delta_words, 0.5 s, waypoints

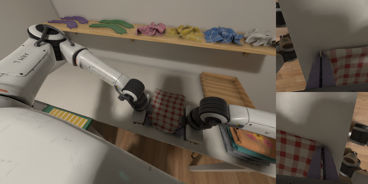R 205 485 149, -1 100 8, -29 7 -95, 6. L 54 483 201, 26 96 -3, 28 -4 96, 3. Base. Head 24 49. Camera 1280, 0 76 65, 100 0 0

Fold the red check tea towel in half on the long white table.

R right 4 up 10 away 9 tipnear 1 tipleft 3 close 6 L right 2 up 9 away 8 tipnear 1 tipleft 1 close 2 B500500500
